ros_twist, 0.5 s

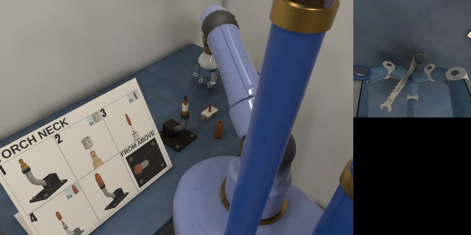R 625 -223 886, -1 0 -100, -28 96 0, 6, tips 0 -17 133, 7 5 132, -7 5 132. Base. Camera -265 391 1619, 67 -36 -65, -46 -89 2

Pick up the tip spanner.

twist: {linear: {x: -0.032, y: 0.029, z: 0.037}, angular: {x: 0.02, y: -0.01, z: -1.06}}
gripper: {position: 0.000}
thumb: {thumb_x: 0.000, thumb_y: 0.000, thumb_z: 0.000}
index: {index_x: 0.000, index_y: 0.000, index_z: 0.000}
middle: {middle_x: 0.000, middle_y: 0.000, middle_z: 0.000}
cmd_vel: {linear: {x: 0.000, y: 0.000}, angular: {z: 0.000}}
